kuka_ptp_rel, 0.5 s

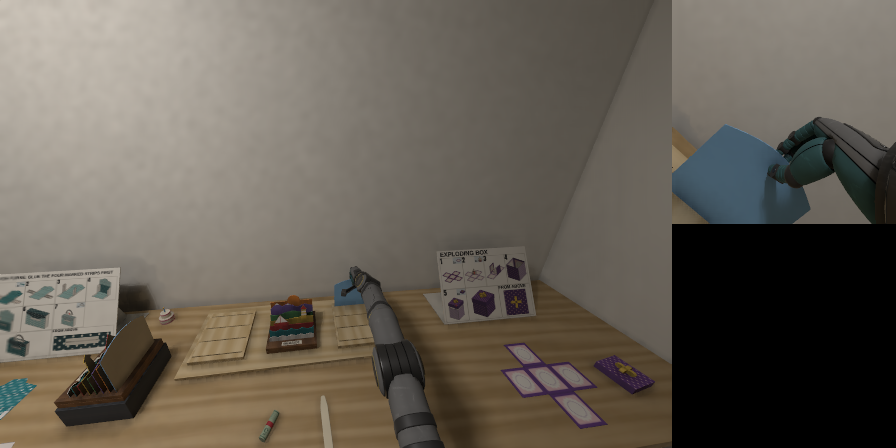R joints -1 69 -9 37 41 11 -34, 806 -6 158, 48 1 -87, 87 2 48, 7, tips 13 29 104, 18 48 105, 4 49 105. Torso joints 533. Base. Camera 33 149 743, 92 -10 -38, -11 -99 0

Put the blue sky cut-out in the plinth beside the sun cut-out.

PTP_REL {A1 -0.16, A2 0.16, A3 -0.39, A4 -0.31, A5 -0.01, A6 0.17, A7 0.38}
GRIP(0.0)
SET_thumb({thumb_x -0.4, thumb_y 2.2, thumb_z 0.2})
SET_index({index_x -0.7, index_y -4.2, index_z -0.7})
SET_middle({middle_x 0.0, middle_y -3.6, middle_z 0.1})
